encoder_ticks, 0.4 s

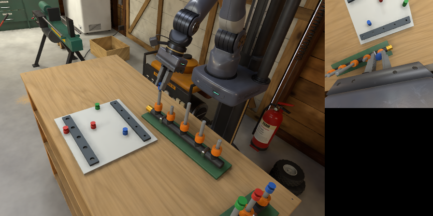R joints -10 22 105 -8 33 -161, 487 61 164, 34 -2 -94, -4 -100 1, 18. Torso joints 520. Base. Camera 928 588 577, -53 -60 -60, -79 60 10
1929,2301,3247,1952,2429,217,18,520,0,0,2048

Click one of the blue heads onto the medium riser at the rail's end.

1931,2304,3247,1952,2426,215,0,520,0,0,2048
